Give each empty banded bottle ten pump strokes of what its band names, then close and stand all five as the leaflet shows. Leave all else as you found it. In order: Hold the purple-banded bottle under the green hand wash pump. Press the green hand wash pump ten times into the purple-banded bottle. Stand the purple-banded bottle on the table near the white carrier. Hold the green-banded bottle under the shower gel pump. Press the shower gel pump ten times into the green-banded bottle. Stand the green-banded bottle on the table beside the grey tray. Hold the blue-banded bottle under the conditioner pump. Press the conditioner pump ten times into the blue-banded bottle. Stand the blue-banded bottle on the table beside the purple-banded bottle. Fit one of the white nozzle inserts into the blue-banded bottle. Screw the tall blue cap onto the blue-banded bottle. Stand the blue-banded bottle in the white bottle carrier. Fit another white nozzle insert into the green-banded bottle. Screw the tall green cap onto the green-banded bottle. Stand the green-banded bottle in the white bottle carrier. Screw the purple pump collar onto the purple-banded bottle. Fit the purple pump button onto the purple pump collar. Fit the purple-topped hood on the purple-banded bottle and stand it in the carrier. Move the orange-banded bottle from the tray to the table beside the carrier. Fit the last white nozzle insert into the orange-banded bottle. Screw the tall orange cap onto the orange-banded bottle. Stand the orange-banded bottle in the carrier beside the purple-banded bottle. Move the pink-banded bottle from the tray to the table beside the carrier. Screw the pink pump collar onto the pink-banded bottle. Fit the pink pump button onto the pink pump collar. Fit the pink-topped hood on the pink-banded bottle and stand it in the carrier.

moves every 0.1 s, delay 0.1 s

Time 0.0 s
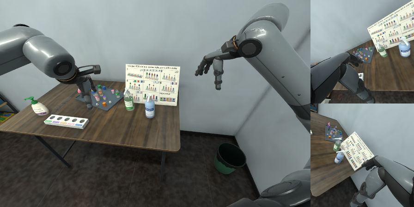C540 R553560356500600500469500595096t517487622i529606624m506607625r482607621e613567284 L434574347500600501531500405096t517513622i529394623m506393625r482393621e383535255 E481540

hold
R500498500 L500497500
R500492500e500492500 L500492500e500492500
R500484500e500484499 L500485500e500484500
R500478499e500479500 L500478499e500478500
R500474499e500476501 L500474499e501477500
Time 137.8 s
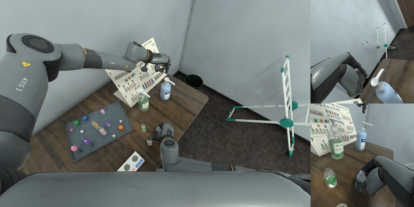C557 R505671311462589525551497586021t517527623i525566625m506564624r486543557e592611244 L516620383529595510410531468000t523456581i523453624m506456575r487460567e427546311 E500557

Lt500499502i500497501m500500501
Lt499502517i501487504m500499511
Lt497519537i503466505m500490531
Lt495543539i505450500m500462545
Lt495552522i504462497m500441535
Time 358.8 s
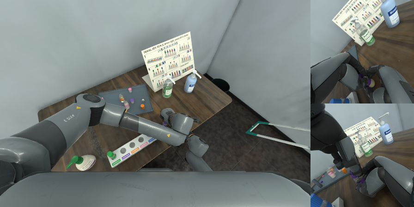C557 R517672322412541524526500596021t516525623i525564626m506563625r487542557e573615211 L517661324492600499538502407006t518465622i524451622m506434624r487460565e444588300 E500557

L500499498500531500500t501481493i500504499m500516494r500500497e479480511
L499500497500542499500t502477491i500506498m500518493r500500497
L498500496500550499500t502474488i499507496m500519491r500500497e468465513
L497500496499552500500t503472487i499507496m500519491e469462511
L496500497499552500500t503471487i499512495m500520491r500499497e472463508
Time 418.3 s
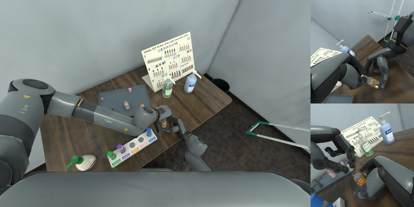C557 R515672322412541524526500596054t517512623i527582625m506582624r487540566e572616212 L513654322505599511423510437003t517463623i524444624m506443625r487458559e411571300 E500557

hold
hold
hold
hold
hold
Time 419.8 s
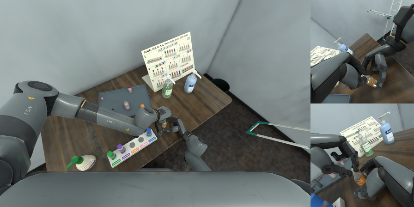C557 R515672322412541524526500596054t517512623i527582625m506582624r487540566e572616212 L514658323504600509423508437003t517463623i524444624m506443625r487458559e412572300 E500557

Rt500502500i500499500m500499500
Rt500504500 L500503499t501488496i499506498m500508496r500500499
Rt501517498i499492499m500493499r500500499 L500506499t501487495i499507497
Rt500502500i500497500m500497500r500500501 L500509500t502486495r500500498
L499512500
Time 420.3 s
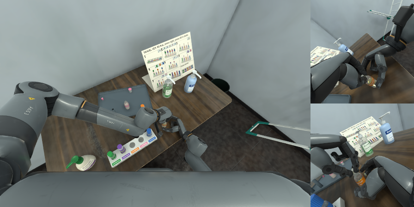C557 R515672322412541524526500596045t517518623i526579625m506579624r487540566e572616212 L514658323504599509423509437002t517463623i524446624m506443624r487458559e412573300 E500557

Rr500500501 L499513500
hold
L498509500
L498504500e500498501
L498500500e500495502
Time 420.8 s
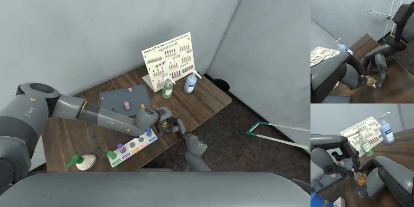C557 R515672322412541524526500596046t517515623i526578625m506578624r487540567e572616212 L514659323504599510423510437002t517464623i524446624m506444623r487458557e412574300 E500557

L499496500e499494502
L499495499e499496501
Le499497501
hold
hold
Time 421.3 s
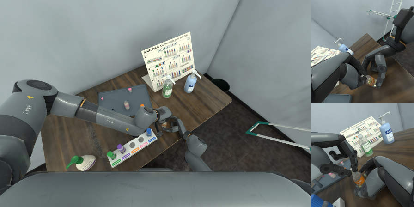C557 R515672322412541524526500596046t517515623i526578625m506578624r487540567e572616212 L513657323504600509423508437002t517463623i524446624m506443624r487458557e412571300 E500557

hold
hold
hold
hold
hold
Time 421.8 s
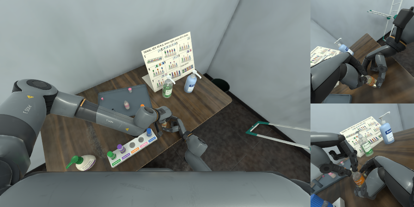C557 R515672322412541524526500596046t517515623i526578625m506578624r487540567e572616212 L513657323504600509423508437002t517463623i524446624m506443624r487458557e412571300 E500557

hold
hold
hold
hold
Rt500501500i500499500
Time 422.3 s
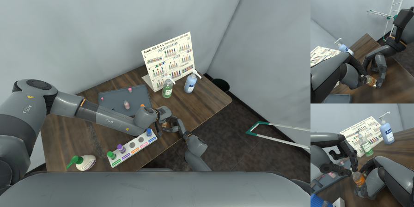C557 R515672322412541524526500596046t517515623i526578625m506578624r487540567e572616212 L513657323504600509423508437002t517463623i524446624m506443624r487458557e412571300 E500557

L500502500
R499500499t501512499i500495499m500495499r500500498 L500504500t501489496i500505498m500507497r500499499
Rt500502500i500498500m500498500r500500499 Lt500496499i500502499m500502499r500500499
Rt500503500i500496500m500496500 Lt500501500i500499500m500499500r500501500
Rt499502501i500496501m500496501r500500501 L500500500t500501500i500499500r500501501
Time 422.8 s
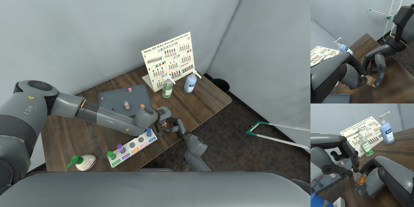C557 R515672322412541524526500596036t517522623i526574624m506575624r487540566e572616211 L513658323504600509423508437003t517464623i524446624m506443624r486457557e412572300 E500557

Ri500496500 Lt500502500i500498500m500498500
Rt500503500i500495500m500496500 Lt500502500i500497500m500497500
Rt500505500i499494500m500495500 Lt500506500i501492500m500493500r500500501
Rm500495500 Lt500507500i501488500m500489500r500501505
Rt500504500i500501500m500495500 Li501488500m500489501r500501505
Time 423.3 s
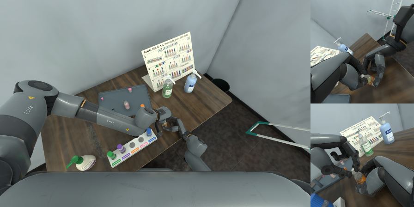C557 R515672322412541524526500596028t517525624i525569625m506570625r487540567e572616211 L513658323504600509423508437010t517468623i525441624m506440624r487458558e412572300 E500557

Rt501508498i500494498m500496498 Li501494501m500495501r500501506
Rt503527491i499485496m500488495r500500497 Li500500501m500500501r500500505
Rt506543479i498475491m500479490 Lm500502500
Rt507546475i498474490m500477489 L500499500t500504500i500498500m500498500r500500502
Rt505533485i499484494m500485493 L500492500t500506501i500496500m500496500
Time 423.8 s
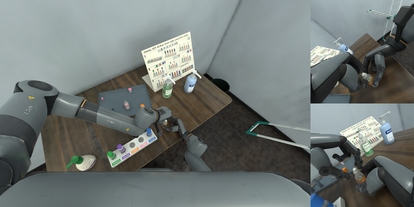C557 R515672322412541524526500596022t516528623i525566625m506567624r487540565e572616211 L513658323504600509423508437024t517473623i525432625m506432625r487460566e412572300 E500557

Rt502506498i500502499m500502499r500500502 L500485500t500505500
Rt501485501i501514500m500514500r500500503 L499481501499499500500
Rt501481501i501516500m500515500 L496483504499497500500t500501500
Rt500480500i501513500m500513500 L489492511499495500500
Rt500492500i500505500m500504500 L480503519498494501500e491493497
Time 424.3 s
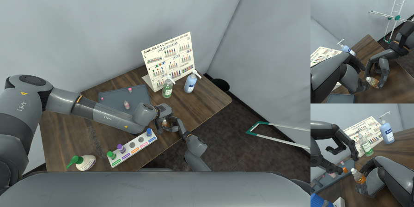C557 R515672322412541524526500596043t517519624i526578625m506578624r487540567e572616211 L513651324504600508424508435034t517478623i526428625m506428625r487460567e410567301 E500557

Rt500499500 L469511529498492501500e488493495
Ri500499500 L460515538498490500500e485495492
L455517542497489500500
L454516542497488501500
L457514540497489501500
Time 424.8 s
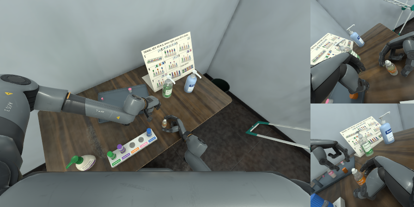C557 R515672322412541524526500596055t517511624i527582625m506582624r487540567e572616211 L495656340502600504436504423034t517479624i526428625m506428625r487460567e404564298 E500557

L463513536497490501500
L473510526499493501500
L484505515500496501500
L492502507
L498501501500499500500
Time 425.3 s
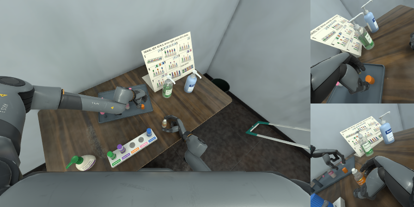C557 R515672322412541524526500596055t517511624i527582624m506582624r487540567e572615211 L477662357500600500449500414034t517479624i526428625m506428625r487460567e402564296 E500557

hold
hold
hold
hold
hold
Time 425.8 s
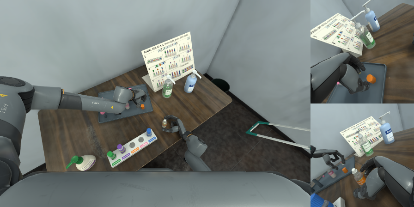C557 R515672322412541524526500596055t517511624i527582624m506582624r487540567e572616211 L477663357500600500450500414034t517479624i526428625m506428625r487460567e402564296 E500557

hold
L503504498
L506509496e505505502
L506514497
L504516499
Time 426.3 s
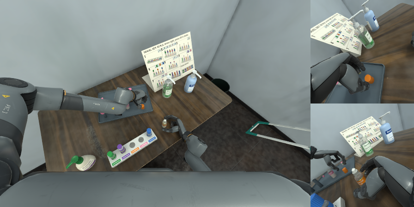C557 R515672322412541524526500596055t517511624i527582624m506582624r487540567e572616211 L478665356500600500450500414034t517479624i526428625m506428625r487460567e403566297 E500557

L501515499
L500511499
L500506499
hold
hold
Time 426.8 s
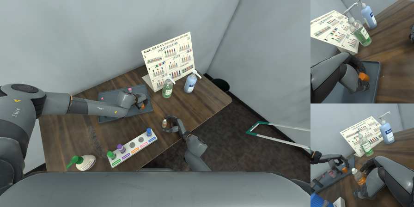C557 R515672322412541524526500596055t517511624i527582624m506582624r487540567e572616211 L479672356500600500450500414034t517479624i526428625m506428625r487460567e405571296 E500557

Lt500497500i500504500m500503500
Lt500494500i499506500m500505500
Li499506500m500505500
Lt500495500i499506500m500506500
Lt500496500i499506500m500506500
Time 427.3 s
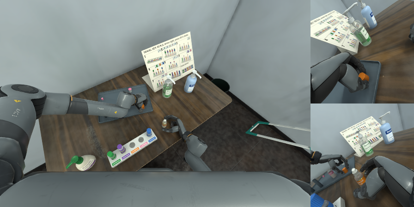C557 R515672322412541524526500596055t517511624i527582624m506582624r487540567e572616211 L479672356500600500450500414025t517474624i525434625m506432625r487460567e405571296 E500557

Lt500496500i499506500m500506500
Lt500500499i499507500m500501500
Lt501492498i500504498m500504498
Lt502478493i499509496m500510495r500500498
Lt503472490i499511495m500512494r500500497
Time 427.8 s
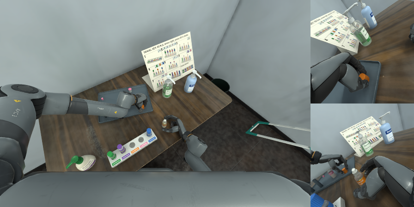C557 R515672322412541524526500596055t517511624i527582624m506582624r487540567e572616211 L479671356500600500450500414017t517473624i525441625m506437625r487460567e405571296 E500557

Lt503474491r500500497
Li499511496m500513495r500500497
Lr500500497
Lr500500497
hold
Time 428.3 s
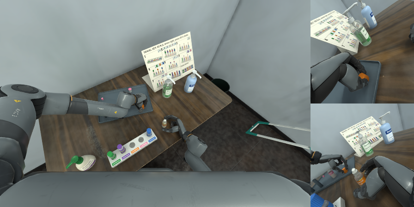C557 R515672322412541524526500596055t517511624i527582624m506582624r487540567e572616211 L479672356500600500450500414014t517469623i525441624m506437625r487460562e405571296 E500557

Lm500513494r500500497
hold
hold
Lr500499498
hold
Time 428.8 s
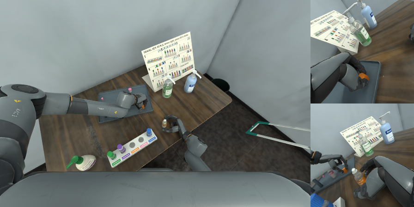C557 R515672322412541524526500596055t517511624i527582624m506582624r487540567e572616211 L479672356500600500450500414014t517469623i525441624m506437625r487460558e405571296 E500557

L500495500
L500488500500501500500r500498499
L501484499500503500500
L504484496500504500500
L512485489500506500500
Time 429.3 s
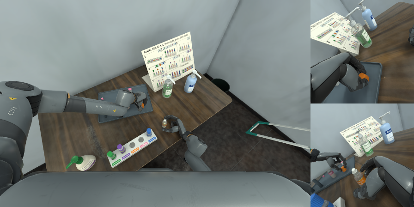C557 R515672322412541524526500596055t517511624i527582624m506582624r487540567e572616211 L479667356500600500448500415014t517469623i525441624m506437625r486457556e403568297 E500557

L522485479499509500500
L531483470499512500500e505485508
L537480464500515500500
L541479461500516500500
L541479460500515500500
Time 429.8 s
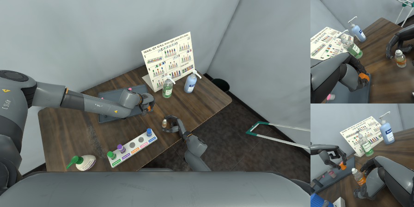C557 R515672322412541524526500596055t517511624i527582624m506582624r487540567e572616211 L492658343500600500432500426014t517469623i525441624m506437625r486457556e405561299 E500557

L538479463499514500500
L534482467499513500500t503474490i499512495m500514493e519486513
L526488475500511500500t504471488i499514494m500516492
L516494485500507500500t503476491i499511496m500513494
L508502492499504500500
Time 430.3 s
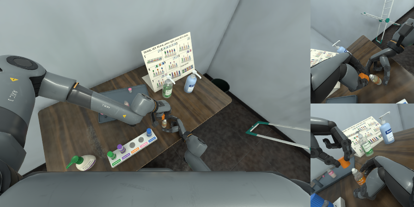C557 R515672322412541524526500596055t517511624i527582624m506582624r487540567e572616212 L512648324500600501416500446014t517469623i525441624m506437624r486457556e413555305 E500557

L502509497499503500500
L500509499
L500504500500501499500
hold
hold
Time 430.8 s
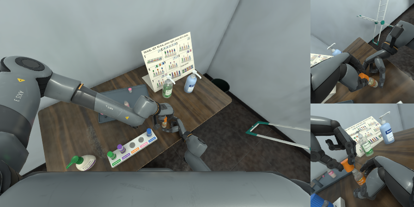C557 R515672322412541524526500596055t517511624i527582624m506582624r487540567e572616211 L514651322500600500413500451014t517469623i525441624m506437625r486457556e415557306 E500557

hold
hold
hold
hold
hold
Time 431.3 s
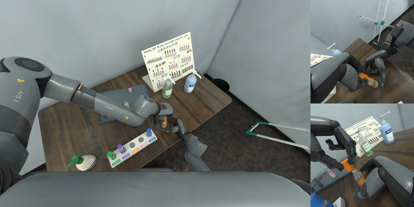C557 R515672322412541524526500596055t517511624i527582624m506582624r487540567e572616211 L514651322500600500413500451014t517469623i525441624m506437625r486457556e415557306 E500557

hold
R501500501t500505500i500495500m500495500 L501502501501500501500
L502504502502500501500
R501500501t500505500i500495500m500495500 L502506502
Rt500504500i500495500m500495500 L501507501
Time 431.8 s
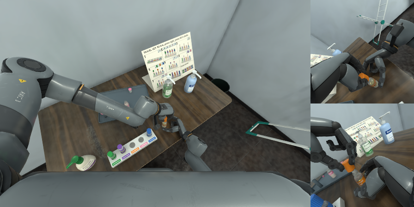C557 R515672322412541524526500596048t517515624i526579625m506579624r487540567e572616212 L514652322499600501413500451014t517469623i525441624m506437625r486457556e415558306 E500557

Rt499500500i500499500m500499500 L500508500
Rt500507499i500497499m500497499r500500499 L500509500
Rt500501500i500498500m500498500r500500499 L500508499
Rt500504500i500496500m500496500r500499500 L500507500
Rt500503501i500497501m500496501r500500501 L500504500
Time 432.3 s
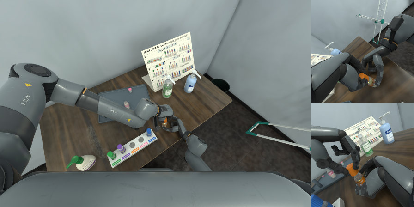C557 R515672322412541524526500596037t517520623i526574624m506574624r487540566e572616212 L514656322499600501413500451014t517469623i525441624m506437625r486457556e416562305 E500557

Rt500504500i500496500m500496500
Rt500504500i500496500m500496500 Lt503473489i499512495m500515493
Rt500505500i500495500m500495500 Lt504469487i499514494m500517492
Ri500496500 Lt505466485i499516494m500518491
Rt500499500i500501500m500495500 L500501500i499515494
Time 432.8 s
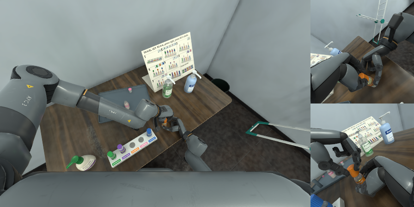C557 R515672322412541524526500596027t517524624i525568625m506568624r487540567e572616212 L514657323500600502413500451013t516469623i525441624m506437624r486457556e416563305 E500557

Rt501512497i500494498m500495498r500500499
Rt502526492i499487496m500489495r500500497 L500501500500508500500
Rt504537485i498481494m500484492 L499502500500520500500
Rm500484493r500500497 L499502500500533500500
Rr500500497 L499502500500543500500
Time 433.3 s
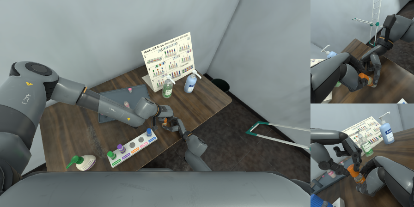C557 R515672322412541524526500596023t517527623i525566624m506565624r487540565e572616212 L514657323500600502407501464013t517469623i525441624m506437624r486457556e418560307 E500557

Rr500500497 L498502502500549500500
Rt505536485i498481494m500483493r500500497 L497501502500551501500e555471512
L497501502499545501500
Rr500500497 L497501502499537501500t504468486m500517492
L498501501499524501500t502484495i499507498m500509497
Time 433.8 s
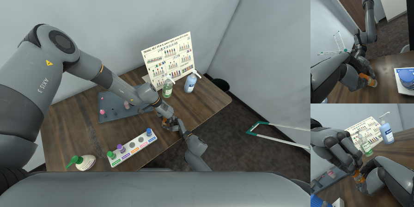C557 R515672322412541524526500596022t517527623i525566624m506565624r487540560e572616212 L513657323502600502412500547013t517469623i525441624m506437624r486457556e440543313 E500557

Lt500501500i500500501m500501500
Rt505537485m500483493r500501498 L500501500500502500500i500499500m500499500
Lt500501500i500499500m500498500
Lt500501499i500498499m500498499
Ri498480494m500482493r500502499 Lt500502500i500497500m500497500
